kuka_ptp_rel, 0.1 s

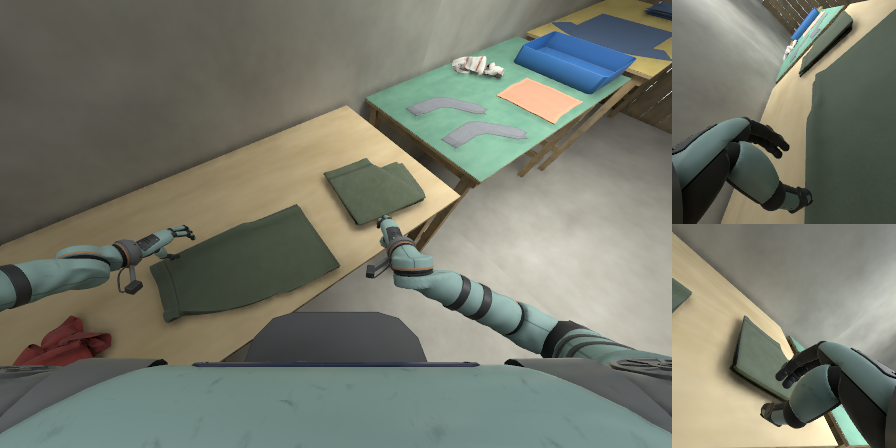R joints 13 38 -52 125 2 -82 91, 390 -128 103, 37 3 -93, 93 7 37, 30, tips 12 18 105, 18 61 105, 4 60 105. L joints 6 92 -52 105 45 11 19, 357 429 87, 24 -7 -97, -84 49 -25, 50, tips 12 -9 104, 18 -70 105, 3 -71 105. Torso joints 339. Base. Head 0 56. Camera 82 1 656, 52 0 -85, 0 -100 0

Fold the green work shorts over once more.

R: GRIP(29.6)
L: PTP_REL {A1 4.75, A2 1.18, A3 -6.68, A4 -1.62, A5 -8.90, A6 4.67, A7 4.66}
L: GRIP(49.4)
